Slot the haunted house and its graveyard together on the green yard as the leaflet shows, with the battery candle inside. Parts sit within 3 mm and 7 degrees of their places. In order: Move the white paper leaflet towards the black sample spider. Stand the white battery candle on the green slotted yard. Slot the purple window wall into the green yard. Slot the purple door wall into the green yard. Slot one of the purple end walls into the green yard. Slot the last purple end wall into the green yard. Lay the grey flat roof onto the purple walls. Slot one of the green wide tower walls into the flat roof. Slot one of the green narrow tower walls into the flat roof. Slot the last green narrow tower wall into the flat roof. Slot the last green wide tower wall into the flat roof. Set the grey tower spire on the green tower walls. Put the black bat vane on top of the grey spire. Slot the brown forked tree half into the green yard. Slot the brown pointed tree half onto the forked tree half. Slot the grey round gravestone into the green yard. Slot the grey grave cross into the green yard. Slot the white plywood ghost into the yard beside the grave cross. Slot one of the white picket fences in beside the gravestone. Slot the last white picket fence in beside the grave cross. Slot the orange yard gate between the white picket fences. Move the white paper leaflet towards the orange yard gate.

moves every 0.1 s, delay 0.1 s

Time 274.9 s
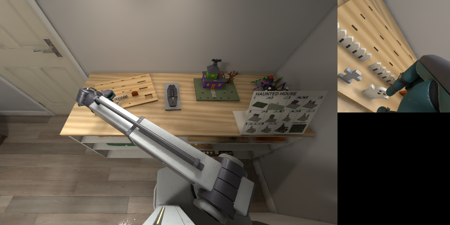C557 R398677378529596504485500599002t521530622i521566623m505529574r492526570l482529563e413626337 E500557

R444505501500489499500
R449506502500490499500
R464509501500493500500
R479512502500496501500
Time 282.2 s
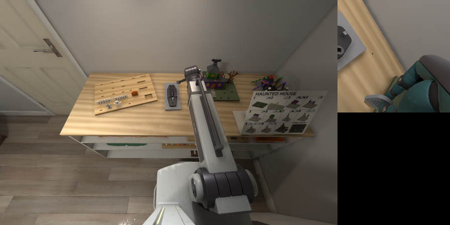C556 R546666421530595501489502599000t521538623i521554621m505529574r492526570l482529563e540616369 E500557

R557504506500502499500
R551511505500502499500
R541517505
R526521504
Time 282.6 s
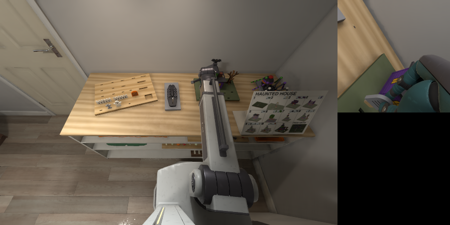C556 R567671424530595500491502600000t521538623i521554621m505529574r492526570l482529563e556619372 E500557

R512520502500501499500
R503515501
R500510500
R500505500500500500500
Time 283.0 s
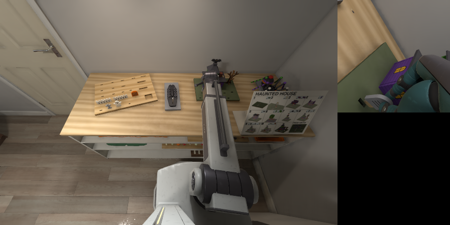C556 R570677424531595500492502600000t521538623i521554621m505529574r492526570l482529563e558625372 E500557

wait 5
R500501500
hold
hold
hold
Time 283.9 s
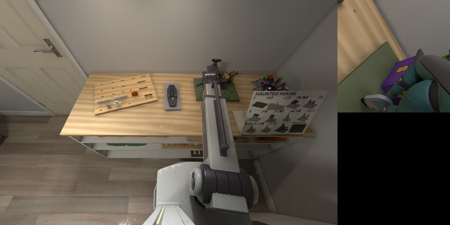C556 R570678424531595500492502600000t521538623i521554621m505529574r492526570l482529563e558625372 E500557

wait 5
R500501502499502500500
R500502502498504500500
R500502503498505500500
R501502502498506499500
R500502502498506499500
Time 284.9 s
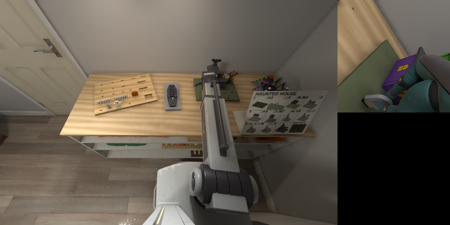C556 R570678424531595496498505600000t521538623i521554621m505529574r492526570l482529563e556625374 E500557

R500502502498505499500
R500502502
R500503501
R500505501
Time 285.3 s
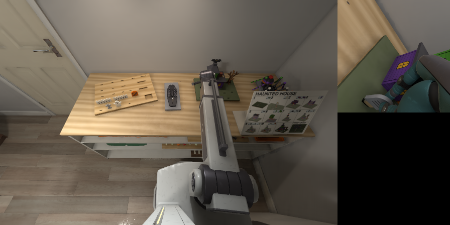C556 R570679425532594492503507600000t521538623i521554621m505529574r492526570l482529563e555626376 E500557

R500507501
R501508500
R501508500
hold
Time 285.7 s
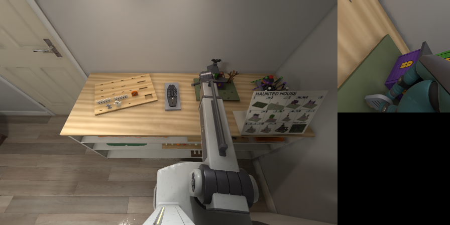C556 R570682424532594492503507600000t521538623i521554621m505529574r492526570l482529563e555628376 E500557

R500502501
Rt500502500i499501500
Rt500503499i499503500
Rt505492500i500505501
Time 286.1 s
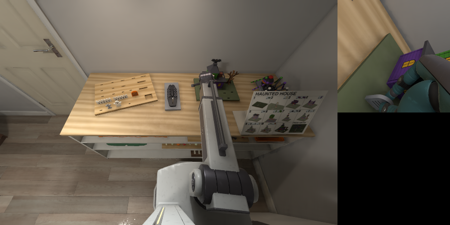C556 R570683425532594493503507600000t520537623i521555621m505529574r492526570l482529563e555629376 E500557

Rt508489499i500505501
Rt508488499i500505501
Rt499491499i500505501
Rt495497500i500505501
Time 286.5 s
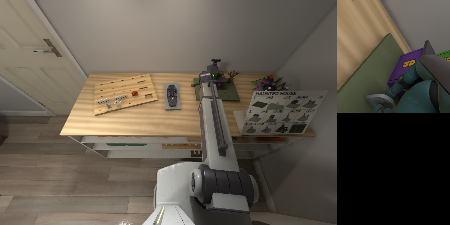C556 R570683425532594493503507600003t528527622i521561623m505529574r492526570l482529563e555629376 E500557

Rt494501501i500505501
Ri500505501
Ri500505500
Rt499501500i500505500
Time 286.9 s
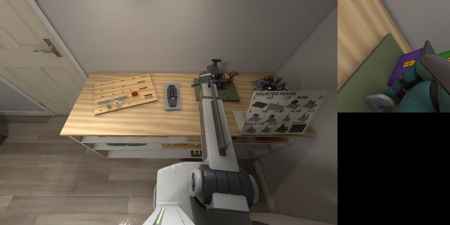C556 R570683425532594493503507600007t522526623i521568623m505529574r492526570l482529563e555629376 E500557

Ri500505500
Ri500504500
hold
Ri500499500
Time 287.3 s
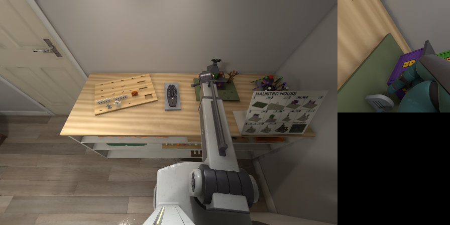C556 R570683425532594493503507600010t521527623i521573624m505529574r492526570l482529563e555629376 E500557

R500498500i500496500
R499489500i500497500
R494480501500500501500i500501500
R476483502500499501500i500503500
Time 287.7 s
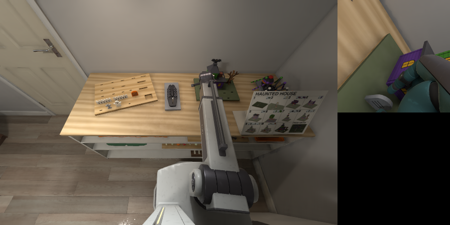C556 R569680425532595493503507600008t521527623i521571624m505529574r492526570l482529563e554625376 E500557

R457491502500498502500i500503500
R446497501500497502500
R444498501501497503500
R443499500501497503500
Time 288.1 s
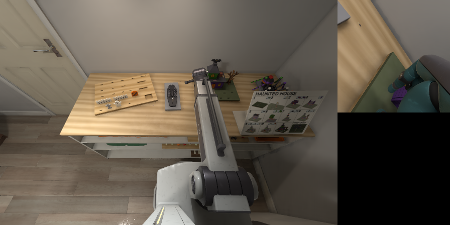C556 R551676425530595494500506600010t521527623i521574624m505529574r492526570l482529563e539623376 E500557

R443499499500497503500
R444499498500496503500
R444498497500496503500
R444498496500497503500
